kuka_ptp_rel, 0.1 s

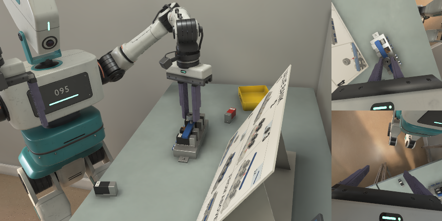R joints 155 40 -116 103 -40 100 -124, 340 -190 193, 0 0 -100, 0 100 0, 128. L joints 137 41 -125 89 124 -91 139, 473 264 93, 0 -1 -100, -98 -20 0, 28. Torso joints 198. Base. Camera 1043 -261 532, -70 53 -47, 64 76 -9

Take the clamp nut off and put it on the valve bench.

L: PTP_REL {A1 -0.03, A2 -0.15, A3 -0.05, A4 -0.16, A5 0.03, A6 0.00, A7 1.33}
L: GRIP(0.0)
